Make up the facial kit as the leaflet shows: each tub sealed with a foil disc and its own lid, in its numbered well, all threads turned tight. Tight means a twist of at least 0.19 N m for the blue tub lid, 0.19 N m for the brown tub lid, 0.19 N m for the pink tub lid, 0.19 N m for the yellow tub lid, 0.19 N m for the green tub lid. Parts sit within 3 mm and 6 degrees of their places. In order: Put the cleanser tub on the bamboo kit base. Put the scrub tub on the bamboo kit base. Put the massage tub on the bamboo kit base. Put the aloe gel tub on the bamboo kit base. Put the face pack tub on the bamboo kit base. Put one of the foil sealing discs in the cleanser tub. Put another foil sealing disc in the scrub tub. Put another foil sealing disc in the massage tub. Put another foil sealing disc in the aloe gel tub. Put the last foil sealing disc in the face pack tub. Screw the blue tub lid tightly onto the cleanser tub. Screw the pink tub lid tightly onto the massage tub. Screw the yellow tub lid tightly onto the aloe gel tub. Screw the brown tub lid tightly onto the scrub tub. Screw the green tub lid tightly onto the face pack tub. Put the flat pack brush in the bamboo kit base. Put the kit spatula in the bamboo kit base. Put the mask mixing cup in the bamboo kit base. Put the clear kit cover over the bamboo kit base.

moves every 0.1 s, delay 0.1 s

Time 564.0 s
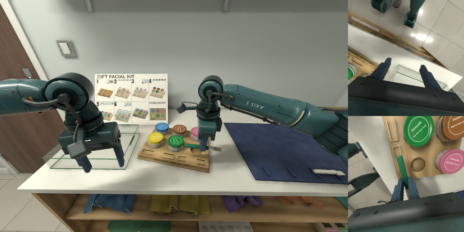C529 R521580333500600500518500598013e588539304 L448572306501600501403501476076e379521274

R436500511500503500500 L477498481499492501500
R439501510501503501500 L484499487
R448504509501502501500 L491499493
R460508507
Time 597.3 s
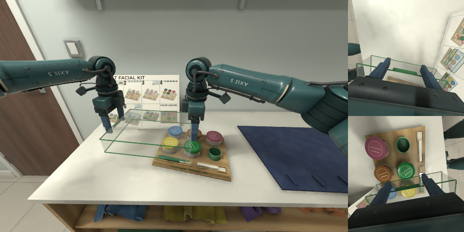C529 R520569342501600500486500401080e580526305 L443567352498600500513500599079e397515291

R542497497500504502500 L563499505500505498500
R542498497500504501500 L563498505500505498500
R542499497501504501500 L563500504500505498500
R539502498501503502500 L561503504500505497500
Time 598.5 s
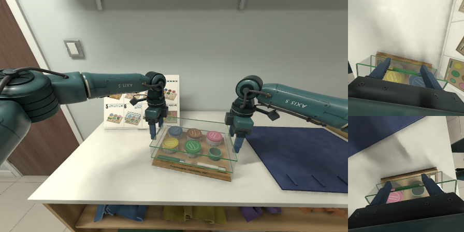C529 R555582340502600499477500403080e608535289 L480580357498600499522501598079e426520306

R491498501
R491498501
R491499501 L511499497
R491502500 L512502497
R491505499501501502500 L513506497500502498500e505499500
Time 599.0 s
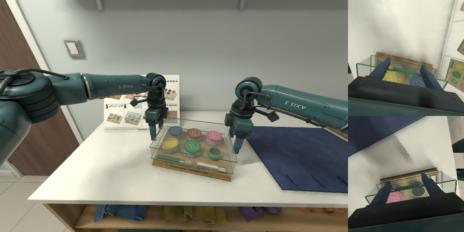C529 R555583340502600499477500403080e609536289 L480581357498600500522501598079e426520306

R491508500 L513508497
R491509501 L512508497
R491509502 L512509496
R491508501 L511509496
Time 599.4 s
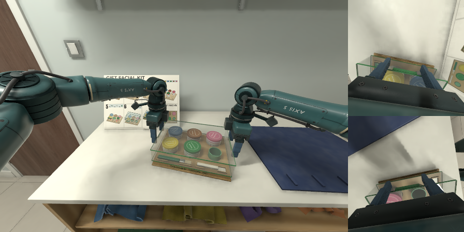C529 R556587339502600499476500403080e609537289 L481585357498600500523501597079e427521307

R490508501 L511510496
R490507501 L511508496
L512504496
R491501502
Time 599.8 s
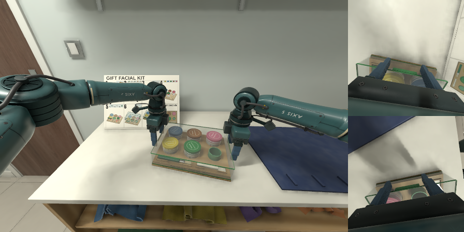C529 R556590339502600500476500403080e610539289 L481588357498600500523500597079e427523307

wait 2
R499501500 L504502498
R506499498 L497500500
R510490497 L493491501500501499500
R509478497 L491479501
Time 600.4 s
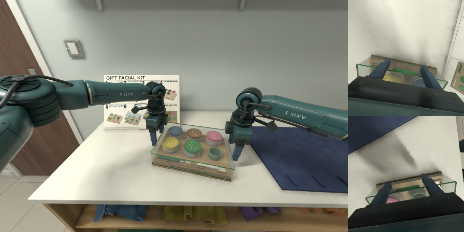C529 R557590338500600500476500403080e611539288 L480588357500600500524500597079e426523307

R506464495 L493465499
R506457490e503479493 L494458494
R506459476e509481486 L494458481
R506467464 L494465468
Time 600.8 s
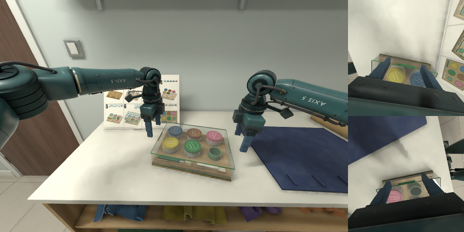C529 R560575335500600500476500403080e613534285 L477573356500600500524500597079e423517304

R506474461 L494473464
R505481466e513489479 L495480468
R504487474e509488483 L496486476
R503491482 L497491483
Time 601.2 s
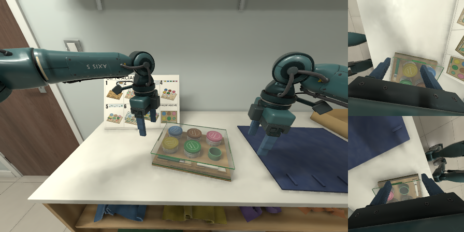C529 R562565321500600501476501403080e618529277 L475563342500600501524499597079e415509298

R501496491 L499496491
L500499497
L500500500
hold
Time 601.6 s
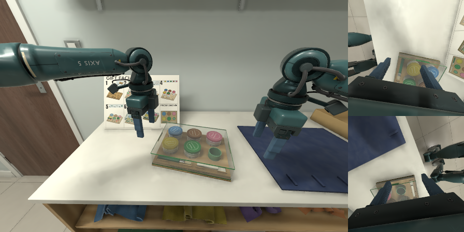C529 R562563317500600500476500403080e620528273 L474561338500600500524500597079e412508296

hold
hold
hold
hold
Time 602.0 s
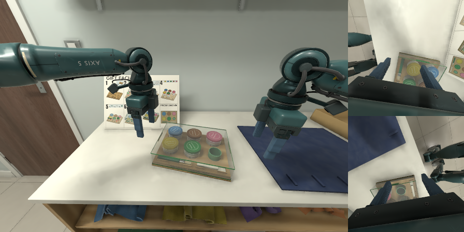C529 R562563317500600500476500403080e620528274 L474561339500600500524500597079e412508296

hold
hold
hold
hold
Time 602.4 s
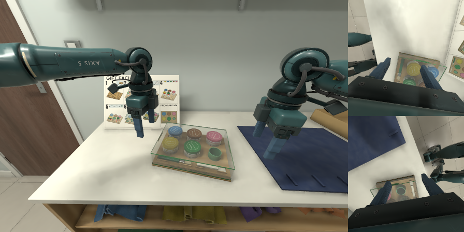C529 R562563317500600500476500403080e620528274 L474561339500600500524500597079e412508296

done
